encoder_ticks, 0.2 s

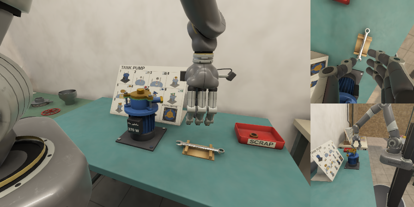R joints 21 21 16 113 -24 56 128, 532 -61 144, -3 -1 -100, -79 -61 3, 29, tips 0 -29 176, 30 23 178, 0 23 178, -30 23 178. Torso joints 732. Camera 104 -285 371, 66 66 -36, 70 -71 -2
2283,2291,2231,3338,1779,2686,3502,29,0,-29,176,30,23,178,0,23,178,-30,23,178,732

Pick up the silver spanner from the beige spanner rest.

2282,2314,2214,3335,1786,2655,3538,27,0,-28,176,30,22,178,0,22,178,-30,23,178,732
